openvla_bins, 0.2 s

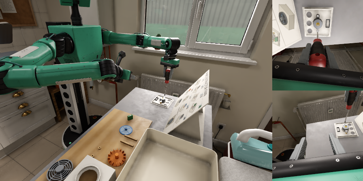R -44 -81 771, 38 4 92, 90 22 -38, 56. L 213 -99 912, -3 88 47, -75 -33 57, 33. Base. Camera 525, 3 -88 -47

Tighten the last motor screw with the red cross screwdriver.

128 128 128 128 128 128 131 128 119 123 130 79 102 0 128 128 128
